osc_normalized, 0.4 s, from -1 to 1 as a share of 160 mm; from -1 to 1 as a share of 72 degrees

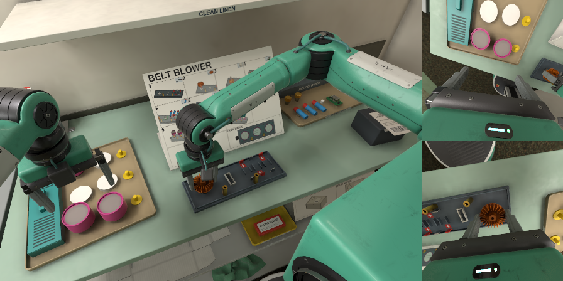R 464 122 54, 0 0 -100, 14 99 0, 56. L 491 390 187, 0 0 -100, 0 -100 0, 110. Base. Camera 96 294 610, 62 -35 -70, -52 -85 -4

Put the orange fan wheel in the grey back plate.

[0.000, -0.001, -0.059, 0.000, 0.000, 0.000, 0.02, 0.000, 0.000, 0.000, 0.000, 0.000, 0.000, -1.00, 0.000, 0.000, 0.000]
